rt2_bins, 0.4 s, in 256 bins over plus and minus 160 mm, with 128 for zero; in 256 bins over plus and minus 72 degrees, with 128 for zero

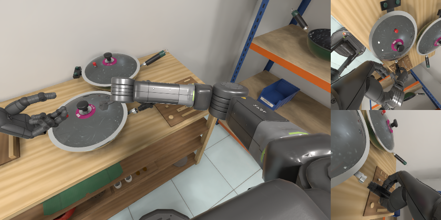R 521 -142 130, -8 -47 -88, 98 -18 0, 23, tips 15 27 124, 24 65 125, 7 65 126, -10 43 56, -22 42 51. L 445 133 307, 25 -97 0, 0 0 100, 44, tips 15 -18 124, 24 -76 125, 7 -76 125, -10 -40 66, -22 -39 60. Base. Head -22 50. Camera 64 -28 634, 60 -24 -77, -38 -93 0

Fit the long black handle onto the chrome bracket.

0 132 135 122 128 128 128 232 129 128 128 128 128 128 128 128 128 128 128 128 128 128 128 128 128 128 128 128 128 139 128 128 128 128 128 128 128 128 128 128 128 128 128 128 128 128 128 128 128 128
